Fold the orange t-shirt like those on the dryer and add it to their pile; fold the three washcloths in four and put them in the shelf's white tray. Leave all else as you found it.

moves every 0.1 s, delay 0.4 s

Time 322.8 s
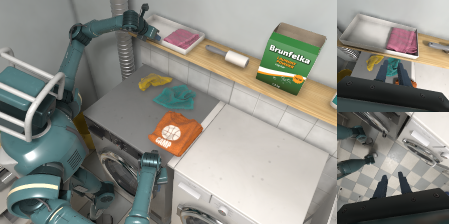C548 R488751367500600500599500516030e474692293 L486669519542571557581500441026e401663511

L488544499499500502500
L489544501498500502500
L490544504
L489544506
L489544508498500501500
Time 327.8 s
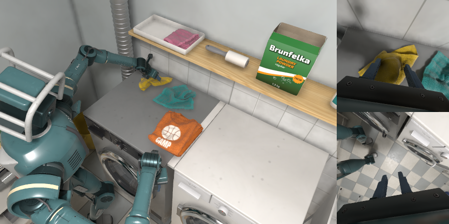C548 R488751367500600500599500516030e474692293 L479775571533582546581500441064e398697519

L500504500
L500506500
L499506500
L499506500
L500506500
L500506500
L500506500
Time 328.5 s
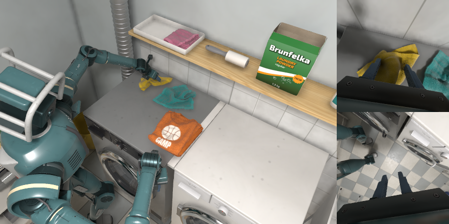C548 R488751367500600500599500516030e474692293 L479776571534582546581500441064e399698519

L500506500
L500506500
L500506500
L499506500
L500500500
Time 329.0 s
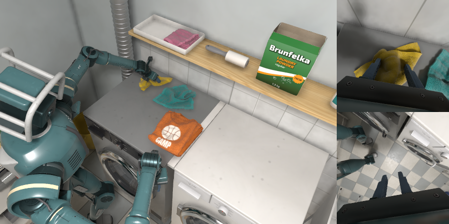C548 R488751367500600500599500516030e474692293 L479779571534582546581500441064e400699519

L500499500
hold
hold
hold
hold
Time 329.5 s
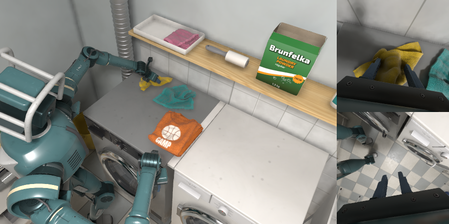C548 R488751367500600500599500516030e474692293 L479780571533582547581501441064e401699519

L499501499
L495501496
L490502493499500500500
L484502488498500501500
L480503484497500501500
L478503481497500501500
L476503480497499502500
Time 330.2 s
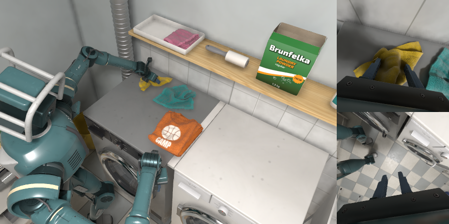C548 R488751367500600500599500516030e474692293 L478780570534582546581500441064e399699519

L476504479497500502500
L477504477497500502500
L478504476497500502500
L479504475496501502500
L480504474496502502500
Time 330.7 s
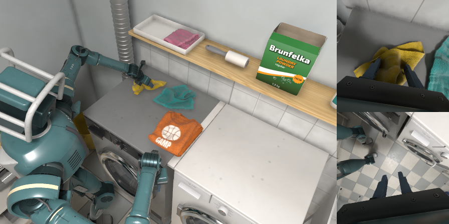C548 R488751367500600500599500516030e474692293 L467781560532584543581500441064e387698520

L480504474497504502500
L481504473497505502500
L481504473496505502500
L482503473496504502500
L482503473496505503500
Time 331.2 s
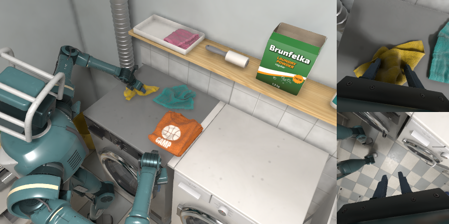C548 R488751367500600500599500516030e474692293 L456781548530587539579500439064e375698519

L483503473496506503500
L485502475497508502500
L487502477497512502500
L489502479497515502500
L491501479498516502500
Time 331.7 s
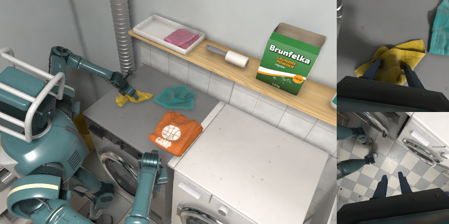C548 R488751367500600500599500516030e474692293 L447781534530590532573500432064e365698517

L492501478498517502500
L494501478498517502500
L494501479498516502500
L495501479498515502500
L496501482498513502500
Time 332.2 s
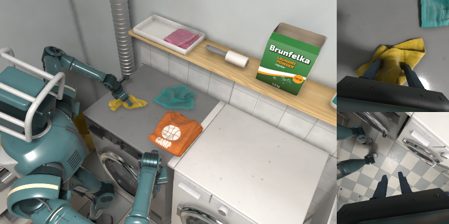C548 R488751367500600500599500516030e474692293 L441781522533592522554501416064e357696514

L497501487498510502500
L498501491499506501500
hold
hold
hold
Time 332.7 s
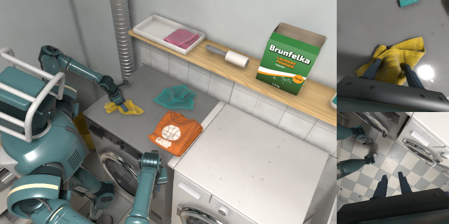C548 R488751367500600500599500516030e474692293 L438781512534593511531500405064e354694513

hold
L500496500499500501493
L499490500499500503500
L498483501498501506500
L497476503497501508493
L494472505497500509500
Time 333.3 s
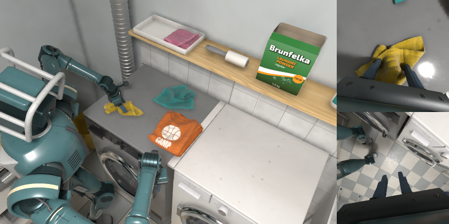C548 R488751367500600500599500516030e474692293 L438781510533594509526500403064e354694513

L490471507497499511493
L486473509497498512500
L482475511497499511493
L480479512497499510500
L480483512498499508493e495503497
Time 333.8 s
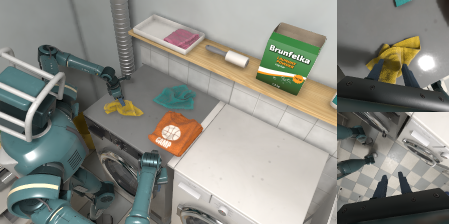C548 R488751367500600500599500516030e474692293 L436769512521598505526499403046e353693512

L485488510499499506500e496503498
L489493507499499504497
L495497503
L498499501500500501500
L500500500
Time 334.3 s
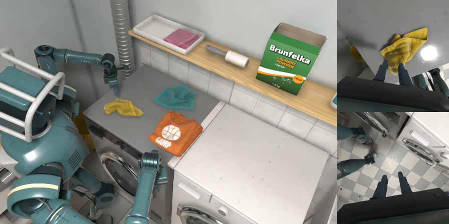C548 R488751367500600500599500516030e474692293 L426757517503600500529499404029e351692511

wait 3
L501500500
L502500500 B500500501
L503500499500501500500 B500500502
L504500499 B500501504
L505500498500501500500 B500501505
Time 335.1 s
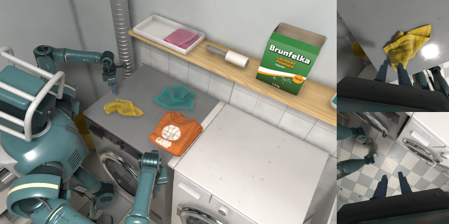C548 R488751367500600500599500516030e474692293 L424756519500600499529499404026e350692510

L506500498500501500500 B499501506
L507500497500502500500 B499501507
L508500496500502500500 B500501508
L510501496500502500500 B500501510
L512500495500502500500 B499501511
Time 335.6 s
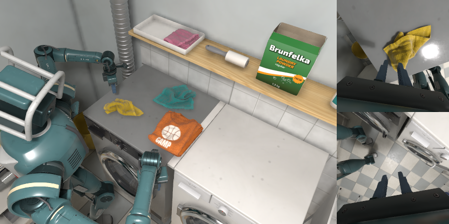C548 R488751368500600500599500517030e475692295 L424756519500600499529499404026e350693511

L512500495500502500500 B499502512
L512500495500503500500 B499502512
L514500495500503500500 B500502514
L515500493500503500500 B500502515
L516500493500503500500 B499502516
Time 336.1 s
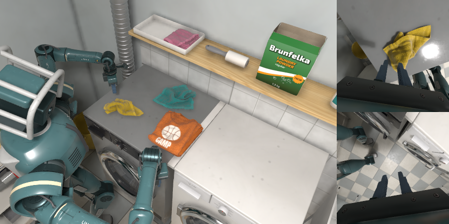C548 R488751372500600500598500520030e477692298 L424756519500600499529499404026e350693513

L517500493500503500500 B499502516
L518500493500504500500 B499502517
L519500492500504500500 B499502518
L520500491500504500500 B499503520
L520500491500504500500 B499503520
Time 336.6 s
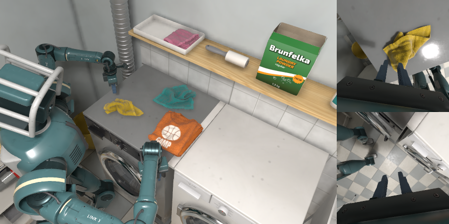C548 R488751379500600500597500526030e481692304 L425756519500600499529499404026e350694516

L521500491500504500500 B499503521
L522500491500504500500 B499503521
L522500490500505500500 B499503522
L523500490500505500500 B498503523
L523500490500504499500 B498503524
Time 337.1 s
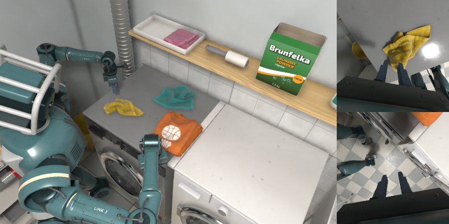C548 R487751388500600500595500533030e486692313 L425756518499600499528499404026e351695519

L523500490500505499500 B499503523
L524500490500505500500 B499503523
L525500489500505500500 B499503524
L525499489500505500500 B499503525
L524499490500505500500 B498503525
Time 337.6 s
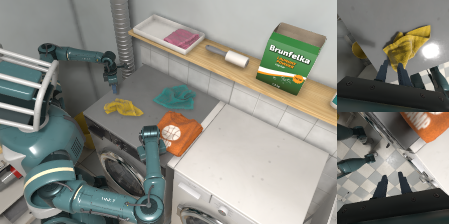C548 R485751398500600500591500540030e490692323 L425756518500600499529499404026e350696521

L525500489500505500500 B498503525
L525500489500505500500 B499504525
L526500489500505500500 B499504525
L526500489500505499500 B499503525
L525500489501505499500 B498503524
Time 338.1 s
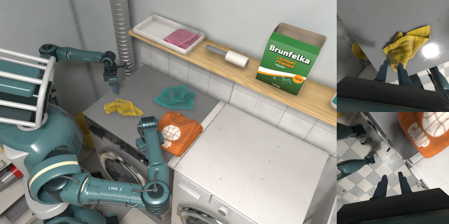C548 R483751409500600500587500549030e495692335 L425756518499600499528499404026e351698522

L525500489501505500500 B498503524
L524500489500505500500 B499503524
L524500489500505500500 B499503524
L524500490500505500500 B499503524
L523500489500505500500 B499503524
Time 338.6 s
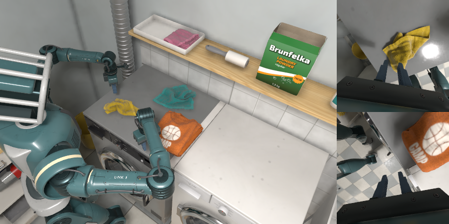C548 R479751420500600500582500557030e498692347 L425756518500600499528499404026e351700522

L522500490500504500500 B499503523
L523500491500504500500e522498499 B499503522
L522500491500505500500e521496499 B499503521
L521499490500505499500e522500498 B498503521
L521499491500504499500e519500498 B498503521
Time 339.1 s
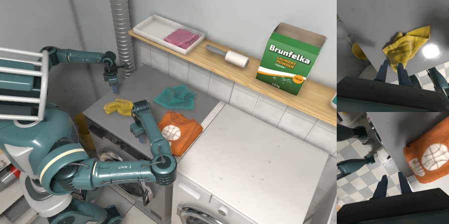C548 R474751430500600500577500564030e500692359 L425756518499600499528500404026e351701521

L519500491500504500500e520499498 B499503520
L519501492500504500500 B499503519
L519500492500503500500 B499502518
L517500492500503500500 B499502517
L516500492500503500500 B499502516
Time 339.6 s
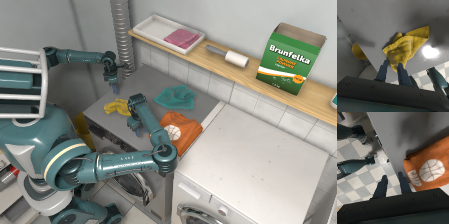C548 R469750439500600500571500570030e500692370 L426756518500600499528499404026e351700519

L515500494500503500500 B500502515
L515500494500503500500 B500502514
L514500494500503500500 B499502514
L512500495500503500500 B499502513
L511500495 B499502511
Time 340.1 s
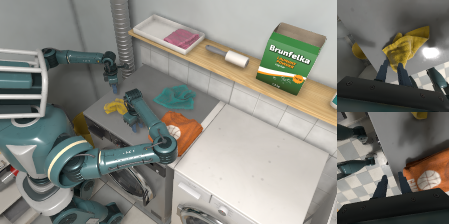C548 R464751445500600500566500575030e500693379 L426756518500600499528499404026e351700517

L511500496500502500500 B500501510
L510500496 B500501509
L508500497500502499500 B500501508
L506500497 B499501507
L505500497500501500500 B499501505
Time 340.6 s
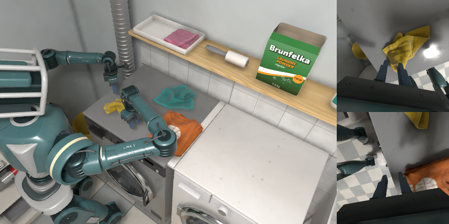C548 R460751450500600500562500578030e499693386 L426756518499600499528499404026e351700515

L505500498 B500501504
L503500499 B500500503
hold
L501500499
L501500499500501500500
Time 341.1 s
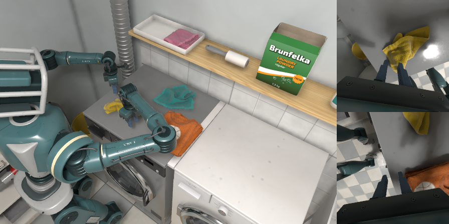C548 R458751453500600500560500580030e499693390 L426756518500600499528499404026e351701513

hold
hold
L500500500500500500503
R500500503500497500500
R501501506500494500500 L500501501
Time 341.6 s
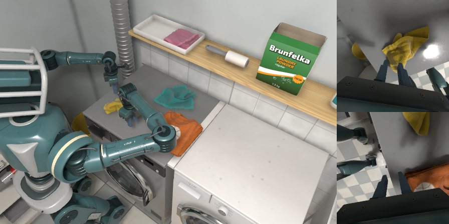C548 R458751453500600500560500580030e499693391 L426756518500600499528499404026e352701513

R501502510500490500500 L499502502
R501502514500486500500 L499503502
R502502517500484500500 L498504502
R502503517500483500500 L498504502
R502504517500482500500 L499504502
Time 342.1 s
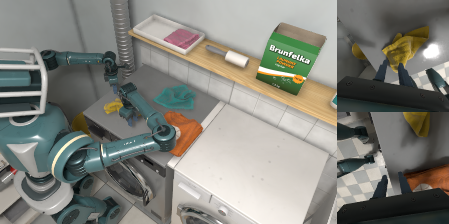C548 R458751455500600500556500583030e499693392 L426756518500600499527499404029e352701513

R502504518500481500500 L499504503501501500500
R502504517500482500500 L499504503
R501505517500482500500 L499503502
R501506517501482500500 L499503502
R502506516501482500500 L499504502
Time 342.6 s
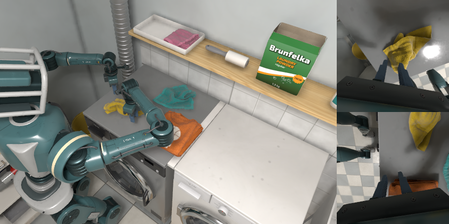C548 R459752463500600500529500596030e496694398 L425758519500600499527499404029e351702513

R502506516500482500500 L499504502
R501506516500482500500 L499504502
R501506516500482500500 L499504502
R501507516500482500500 L499505502500501500500
R501508516500482500500 L499506502
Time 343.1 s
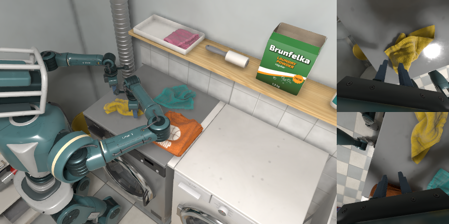C548 R460755473500600500495500600030e493696405 L425760521500600500526500404029e350702513

R500508516500482500500 L499507502
R500509517501482500500 L499508503
R501510517501482500500 L499508503
R501511516500482500500 L500508503
R500512517500482500500 L500508503
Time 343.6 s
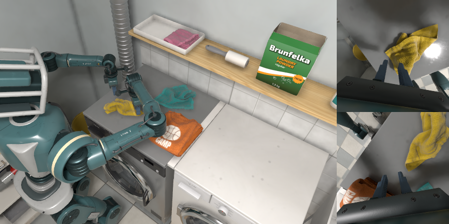C548 R461759481500600500462500592030e489698412 L424763522500600500526500403029e350704513

R500513516500482499500 L499509502
R500513516500482499500 L499509502
R500514515500482500500 L500509502
R500514515501482500500 L500509502
R500514514501483500500 L500509501
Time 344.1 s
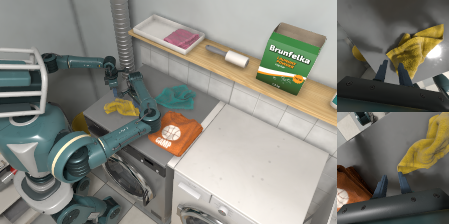C548 R461765491499600500433500574030e483701419 L424767523500600500526500403029e350706513

R500513513500484500500 L500507501
R500510510500488500500 L501506501
R500506506500492500500 L501504501
R500503502
hold
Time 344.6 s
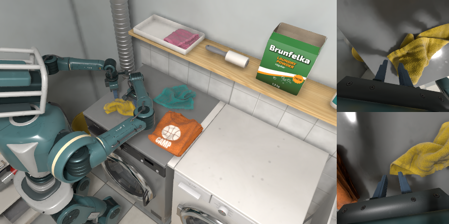C548 R461772498500600500414500550030e476706426 L423772524499600500526500403029e350708513

hold
R500502500 L500503499
R500505500 L500506499
R499510500 L500510499
R499512500 L500513499
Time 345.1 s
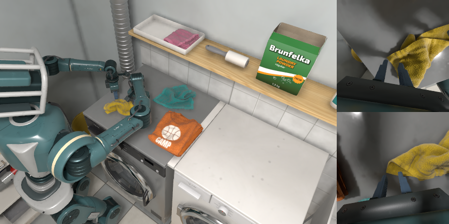C548 R461776502500600500407500536030e473707429 L424774524500600500526500403029e351709512

R499513500 L501516499
R500513500 L501516499
R500511500 L500512499
R500507500 L500508499
L500504500
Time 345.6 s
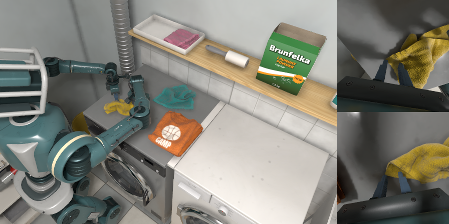C548 R460780502500600500407500536030e472709429 L424779524499600500526500403029e351711512

L499503500500500500497
R500500500500500500497
hold
R500500501
hold
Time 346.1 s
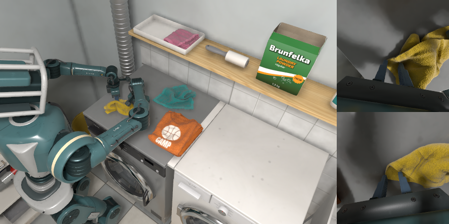C548 R460784501500600500407500536030e471712429 L424783524500600500526500403029e352713511

hold
L499502500500500500503
hold
R500501500
R500502500 L499503500500500501497
hold
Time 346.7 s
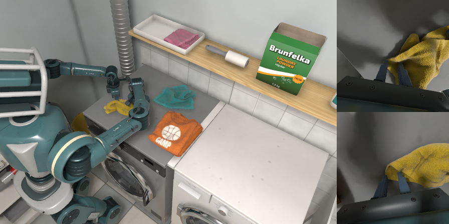C548 R460784502500600500407500536027e471712429 L424783523500600500525500403026e352713511

R500503500 L499503501
hold
R500503500
hold
hold
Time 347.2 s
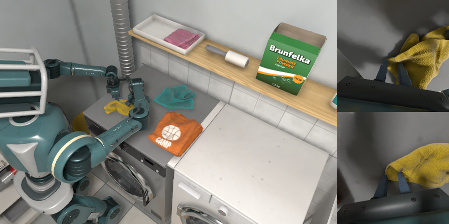C548 R460784502500600500407500536027e471712429 L424783523500600499525499403026e352713511

R500503500500500500497 L499504501501499500497
L499504501501499500508
R501503500500500500497 L499503501501500501497
hold
R501503499499500500497 L499504501500500501497
hold
R501504500500500500497 L499503501500500500497
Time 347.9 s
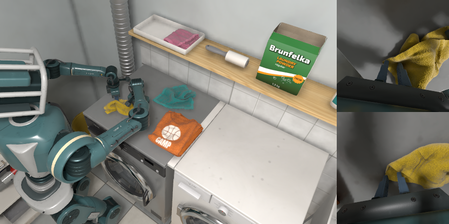C548 R460784502500600501407500536024e471712429 L424783523501600500526500403024e351713511

hold
R501503500499500500497 L499504501501500501497
hold
R501504500500500499497 L499503502500500501497
hold
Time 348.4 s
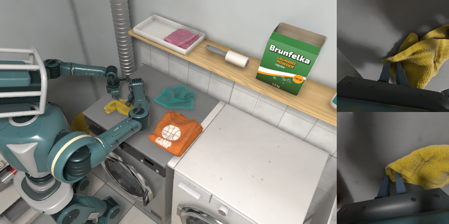C548 R460785502500600501407499536015e471712429 L424783523500600499526499403016e352713511

R501503499500500500497 L499504501501500500497
hold
R501504500499500500500 L498504501500500501497
hold
L499504502
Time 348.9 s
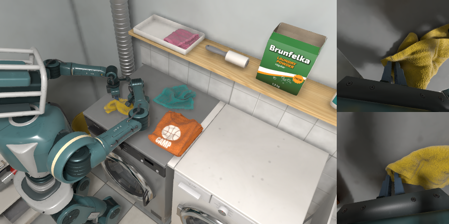C548 R460785502500600501407500536010e471712429 L424783523500600499526499403010e352713511

hold
hold
hold
hold
hold
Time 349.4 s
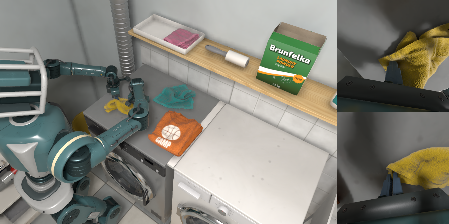C548 R460785502500600500407500535005e471712429 L424783523500600500525499403000e352713511

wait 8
L500500501500500500522
L499498501
L499495501501499501500
L499492503500499501500
L500493507497500499500
L499495511494500498500
L499498511493500498500
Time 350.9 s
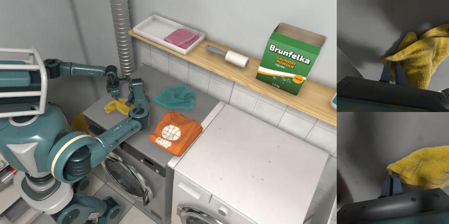C548 R460785502500600500406500535005e471712429 L424782524500600500526500403017e352713511

L499500510494500498500
L499500508496500499500
L499500506498500500500
L500500503499500500500
hold
